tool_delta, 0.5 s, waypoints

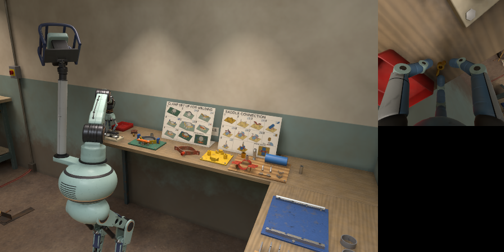R -649 814 2245, -1 100 0, -99 0 10, 38, tips 0 -27 146, 24 14 147, -24 14 147. Base. Camera 1685, 1 32 95, 100 -3 0

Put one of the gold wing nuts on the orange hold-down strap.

R500500506500500500491t500504500i496497500m505497500 B500500500
